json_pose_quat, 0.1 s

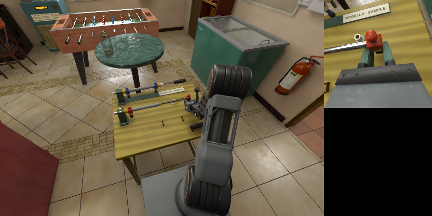R 550 -176 58, 87 1 -50, 0 -100 -1, 26. Camera 15 145 692, 63 -17 -75, -26 -97 0
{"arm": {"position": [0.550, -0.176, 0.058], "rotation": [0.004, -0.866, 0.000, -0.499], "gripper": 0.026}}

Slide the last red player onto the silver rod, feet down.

{"arm": {"position": [0.550, -0.162, 0.058], "rotation": [0.003, -0.867, -0.005, -0.499], "gripper": 0.037}}
